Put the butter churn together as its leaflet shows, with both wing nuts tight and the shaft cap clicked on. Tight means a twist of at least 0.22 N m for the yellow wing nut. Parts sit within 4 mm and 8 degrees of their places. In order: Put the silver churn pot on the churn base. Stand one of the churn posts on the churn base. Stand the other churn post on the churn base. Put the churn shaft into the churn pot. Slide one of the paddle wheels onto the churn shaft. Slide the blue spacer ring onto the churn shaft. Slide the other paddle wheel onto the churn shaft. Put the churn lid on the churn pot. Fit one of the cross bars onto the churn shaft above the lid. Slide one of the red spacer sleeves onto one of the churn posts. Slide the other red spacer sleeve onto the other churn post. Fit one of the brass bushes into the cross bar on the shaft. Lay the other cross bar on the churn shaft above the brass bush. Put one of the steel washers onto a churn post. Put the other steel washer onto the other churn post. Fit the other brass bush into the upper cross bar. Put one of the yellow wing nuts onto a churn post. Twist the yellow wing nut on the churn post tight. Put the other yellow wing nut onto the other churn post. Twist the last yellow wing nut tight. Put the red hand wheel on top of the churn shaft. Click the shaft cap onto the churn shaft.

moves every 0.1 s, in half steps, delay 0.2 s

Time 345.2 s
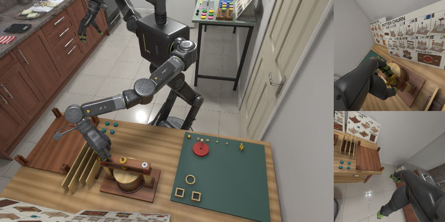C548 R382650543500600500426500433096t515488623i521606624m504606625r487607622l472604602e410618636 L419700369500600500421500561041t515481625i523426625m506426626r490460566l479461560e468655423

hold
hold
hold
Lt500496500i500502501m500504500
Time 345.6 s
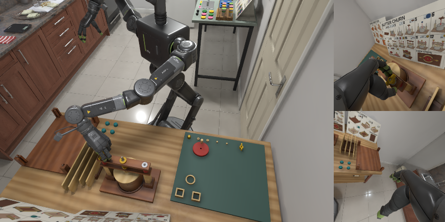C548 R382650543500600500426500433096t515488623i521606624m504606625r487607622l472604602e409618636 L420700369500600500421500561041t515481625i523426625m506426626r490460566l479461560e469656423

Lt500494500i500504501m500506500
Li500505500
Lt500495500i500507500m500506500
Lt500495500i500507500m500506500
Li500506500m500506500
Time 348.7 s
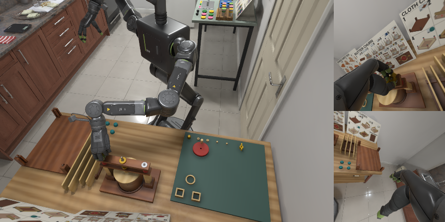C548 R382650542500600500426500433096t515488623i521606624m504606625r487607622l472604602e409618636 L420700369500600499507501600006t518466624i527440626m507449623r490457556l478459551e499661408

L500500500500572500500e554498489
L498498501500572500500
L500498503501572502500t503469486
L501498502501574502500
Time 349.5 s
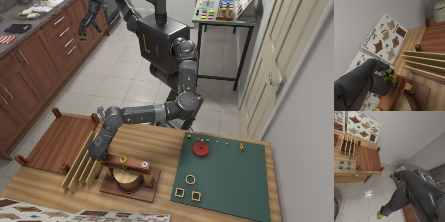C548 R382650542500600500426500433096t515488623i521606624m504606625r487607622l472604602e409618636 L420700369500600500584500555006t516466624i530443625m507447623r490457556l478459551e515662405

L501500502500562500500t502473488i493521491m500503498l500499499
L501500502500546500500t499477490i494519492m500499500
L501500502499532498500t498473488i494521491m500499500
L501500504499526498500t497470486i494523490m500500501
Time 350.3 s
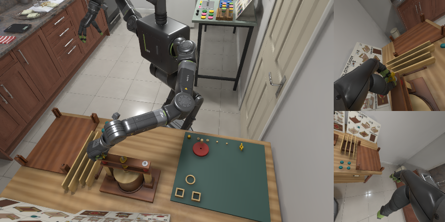C548 R382650542500600500426500433096t515488623i521606624m504606625r487607622l472604602e409618636 L420700369499600500600501497006t521465624i516438626m505451622r490457556l478458550e508662406

L501500502499562498500t492474488i500523491m501498501
L501502502499558498500t492471486i498525490m500499500
L502502503499542498500
hold
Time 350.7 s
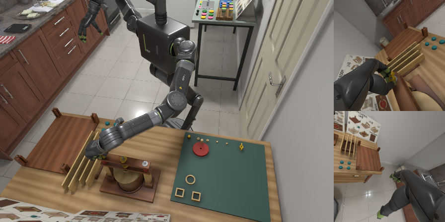C548 R382650542500600500426500433096t515488623i521606624m504606625r487607622l472604602e409618636 L419700369499600500592501460006t520464624i523437627m506450623r490457556l478458550e495659409

hold
L503498500500500500500
Lt493472487
hold
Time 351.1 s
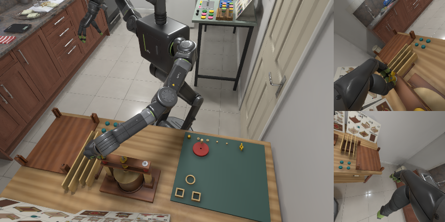C548 R382650542500600500426500433096t515488623i521606624m504606625r487607622l472604602e409618636 L419700369499600500588501452006t519464624i524437627m506450623r490457556l478458550e491657410

Lm501499501
hold
Lt497479491i497519493
Lt497493498i499507499m499500500
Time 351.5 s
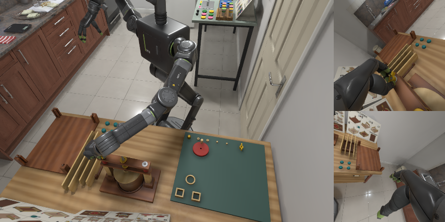C548 R382650542500600500426500433096t515488623i521606624m504606625r487607622l472604602e409618636 L419700369498600501588502453006t518464624i524437627m506449623r490457556l478458550e491657410

Lt500501500i500499500m500500499
Li500499500m500499500
Lt499501500i500498500m500497500
Lt499502499i500498499m500496500
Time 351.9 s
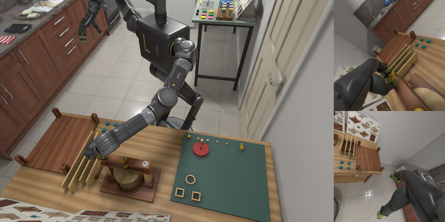C548 R382650542500600500426500433096t515488623i521606624m504606625r487607622l472604602e409618636 L419700369498600500588502453009t520466624i524435627m506449623r490457556l478458550e491657410

Lt498505500i500496499m500490501r500501501l500501501
Lt497512500i500491498m500481502r500501502l501503503
Lt497516501i500487498m500479502r500502506l500501504
Lt498511500i500492499m500481501r500501504l501502504
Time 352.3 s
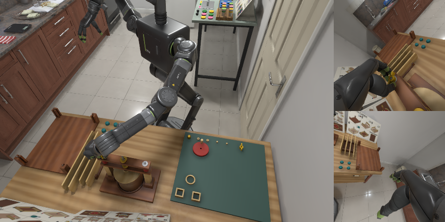C548 R382650542500600500426500433096t515488623i521606624m504606625r487607622l472604602e409618636 L419700369499600500588501452028t517474624i523428626m506435624r490458557l478460552e491657410

Li500497500m500492501r500503504l501501505
Lt499501500r500501505l500500503
Li500501500l500500503
Li500501500m500501500r500499503
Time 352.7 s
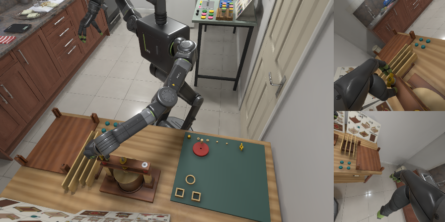C548 R382650542500600500426500433096t515488623i521606624m504606625r487607622l472604602e409618636 L419700369499600500588501452045t516483624i523423625m506423625r490461563l479461557e491657410

hold
Lr500500501l501500501
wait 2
L502478499t500495500i500505500m500505500
L503456500500498500500
L507438503500496500500m500505500
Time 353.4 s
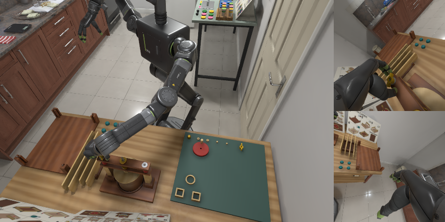C548 R382650542500600500426500433096t515488623i521606624m504606625r487607622l472604602e409618636 L419700369499600500588501453044t515483624i523424625m506423625r490460566l479461559e491656410

L518440504500492500500t500496500
L536454506500480500500t500489498i500505499m500505498r500500498l500500498
L557474511500470500500t500499500i500501500m500501500r499500500l500500501
L580494517500458500500m500499500l500500501
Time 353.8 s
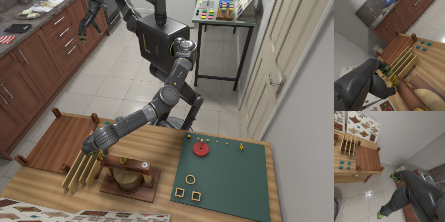C548 R382650543500600500426500433096t515488623i521606624m504606625r487607622l472604602e409618636 L421689369499600500590501456033t515477624i523429625m506429625r490460566l479461559e498654407

L595502521501450502500r500500501e660526490
L605512524501444502500t500503500e667512504
L610520527501440502500
L615528531502436499500
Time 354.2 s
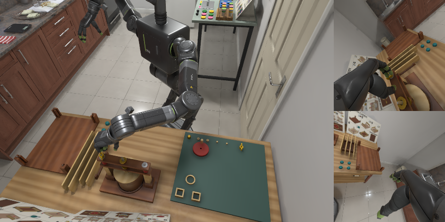C548 R382650542500600500426500433096t515488623i521606624m504606625r487607622l472604602e409618636 L439688373499600499599501489032t515476624i523430625m506429625r490460566l479461560e528660405

L617530530502436499500
L614532529503436500500
L613534528503436500500
L613536528503436500500
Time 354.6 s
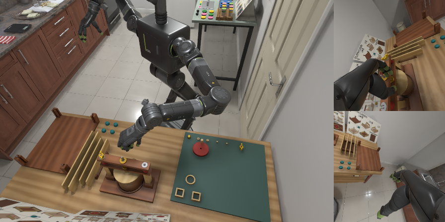C548 R382650543500600500426500433096t515488623i521606624m504606625r487607622l472604602e409618636 L460693378499600498596501527033t515477624i523430625m506429625r490460566l479461560e558655413

L612536526500438500500
L612536526500438500500
L612536526502436499500e562438564
L611536525503436500500
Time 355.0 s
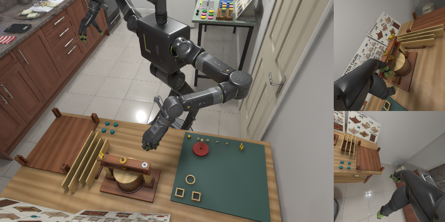C548 R382650543500600500426500433096t515488623i521606624m504606625r487607622l472604602e409618636 L485702384499600498573502569033t515477624i523430625m506429625r490460566l479461560e577642426

L611538525503434500500
L611536525502436499500
L611536525502436499500
L612536523502436499500
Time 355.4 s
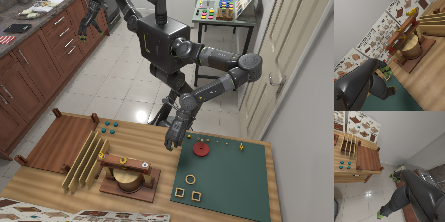C548 R382650543500600500426500433096t515488623i521606624m504606625r487607622l472604602e409618636 L505708389499600499542501591033t515477624i523430625m506429625r490460566l479461560e586631438

L612538523500436500500
L613538525500436500500e519486541
L613536525502436499500e515492536
L613536525502436499500
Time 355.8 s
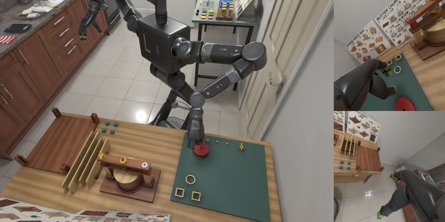C548 R382650543500600500426500433096t515488623i521606624m504606625r487607622l472604602e409618636 L527715394500600499500501600033t515477624i523430625m506429625r490460566l479461560e590626446

L613536525502434499500
L613536525502434499500
L611536525502436499500
L612536523500438497500
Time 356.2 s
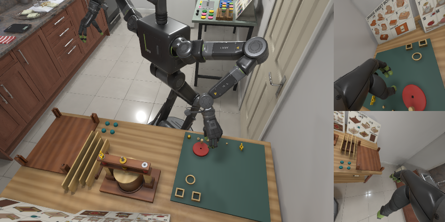C548 R382650543500600500426500433096t515488623i521606624m504606625r487607622l472604602e409618636 L553724400500600500452500588033t515477624i523430625m506429625r490460566l479461560e592625452

L612536523500438497500
L612536523500436500500
L613536525500436500500e509510513
L605534524502440499500e509514509
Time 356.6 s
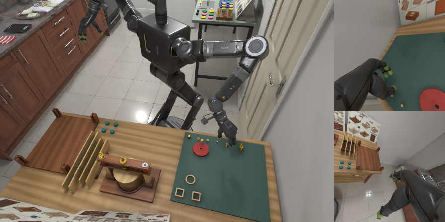C548 R382650543500600500426500433096t515488623i521606624m504606625r487607622l472604602e409618636 L572730404500600500423500564033t515477624i523430625m506429625r490460566l479461560e594625454

L593532520502448499500
L569532515502460499500
L543532509499474498500
L518526504499488498500
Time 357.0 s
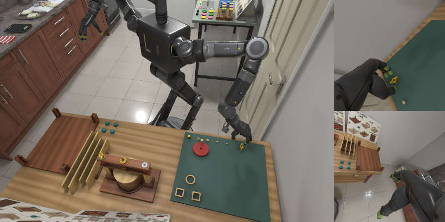C548 R382650543500600500426500433096t515488623i521606624m504606625r487607622l472604602e409617636 L592737408500600500405500530033t515477624i523430625m506429625r490460566l479461560e595628455

hold
L500502500
hold
hold
